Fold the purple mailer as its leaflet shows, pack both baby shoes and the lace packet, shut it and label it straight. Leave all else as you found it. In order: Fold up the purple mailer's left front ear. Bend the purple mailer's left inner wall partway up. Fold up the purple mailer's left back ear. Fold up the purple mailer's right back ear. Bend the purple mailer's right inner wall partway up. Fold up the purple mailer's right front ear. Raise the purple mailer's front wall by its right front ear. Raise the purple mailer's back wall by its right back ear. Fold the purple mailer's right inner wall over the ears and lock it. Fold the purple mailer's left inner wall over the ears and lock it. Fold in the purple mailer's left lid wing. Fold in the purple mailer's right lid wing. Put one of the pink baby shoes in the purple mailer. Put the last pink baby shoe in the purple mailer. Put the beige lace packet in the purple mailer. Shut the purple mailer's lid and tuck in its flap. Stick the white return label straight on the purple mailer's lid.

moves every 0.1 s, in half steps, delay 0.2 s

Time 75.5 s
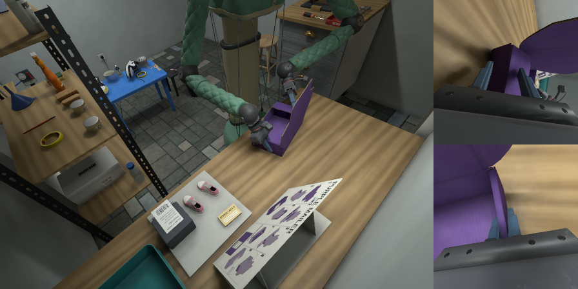C550 R539713412545583467443499418009e438670530 L577699464512551415464423448050e674653579

L481496475515500491500e481498453
L491504487525500483500e484492448
L497506494531500480500e483490446
L497506496532500477500
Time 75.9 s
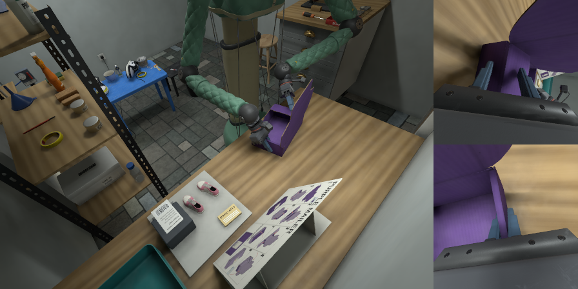C550 R539713412546583467443499418009e438670530 L573698459516558420459430441051e670653569

L497508496534500477500
L498510498534500477500e473492444
L497512496532500477500e471492445
L497512496533500479500e467494447
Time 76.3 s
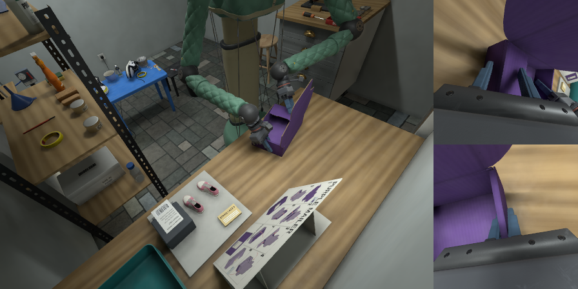C550 R539713412545583467443499418009e438670530 L572700459527571435449453428050e665651559

L498514498527498482500e470496459
L500508500520498486500
L500508502518500488500
L500510502520500488500
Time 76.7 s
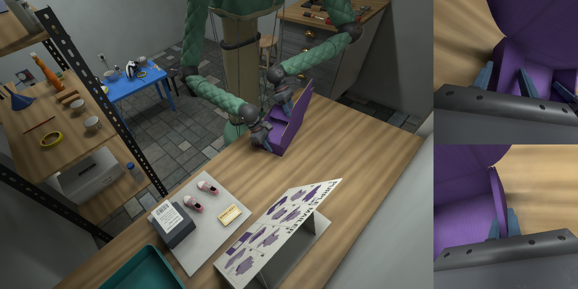C550 R539713412546583468443499418009e438670530 L572703458537578450445475421050e659650550

L503514504524500485500
L503518506525500483500
L506522509520500486500e481496477
L509522513511500494500
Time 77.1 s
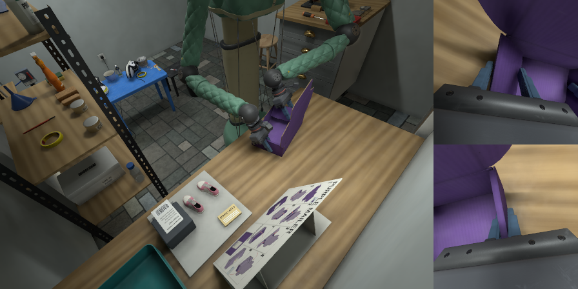C550 R539713412546583468443499418009e438670530 L572706458545581462443494418051e653650545

L511518516
L511514516
L508506511
hold
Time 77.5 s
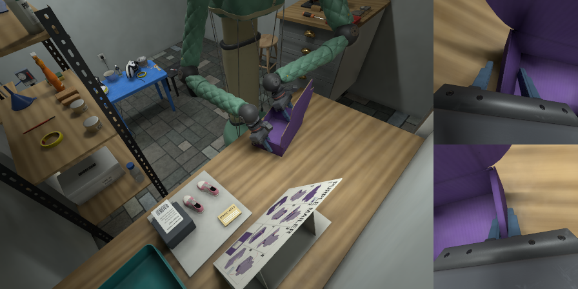C550 R539713412546583468443499418009e438670530 L574710461548581466443499418051e653650545

hold
hold
hold
L502500502500500498460
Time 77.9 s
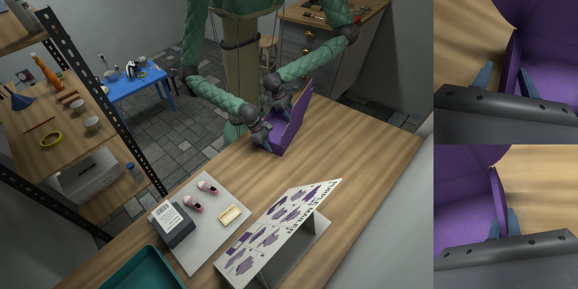C550 R539713412546583468443499418009e438670530 L574710461547581466443499418051e654650546

L502500502500500498460
L502500502502498500460
L503498506502498500469
hold
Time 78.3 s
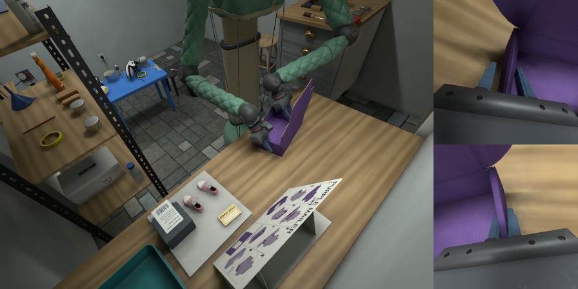C550 R539713412546583468443500418009e438670530 L574710461547581466443499418017e653650545

hold
hold
L503496504500500498496
hold
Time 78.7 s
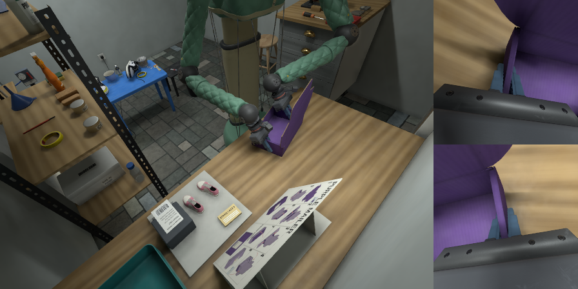C550 R539713412546583468443500418009e438670530 L574710461548581466443499418010e653650546

hold
L503496504500500500497
L503498504500500500497
L502506502
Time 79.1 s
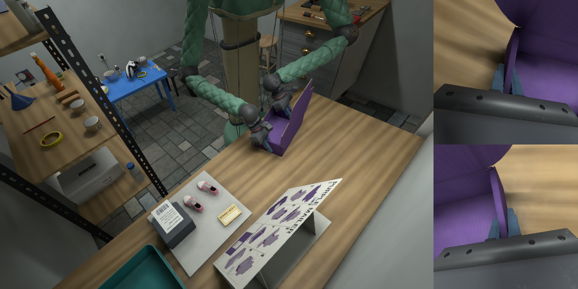C550 R539713412546583468443500418009e438670530 L574710461548581467443500418009e653650546

L502514502
L502518502
L502526502
L502532502e496504501
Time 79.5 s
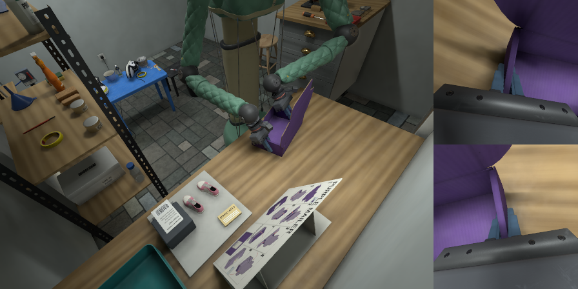C550 R539713412545583467443499418009e438670530 L574711461548581466443500418009e653651546

L502536502e496504501
L502538502
L502538502
L506534499
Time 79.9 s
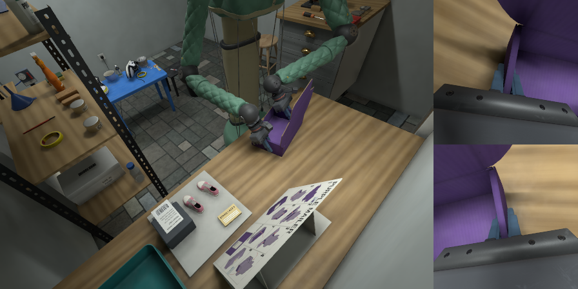C550 R539713412545583467443499418009e438669529 L574713461546583468443500418010e653651546

hold
L506532499
L506532499492500491500
hold
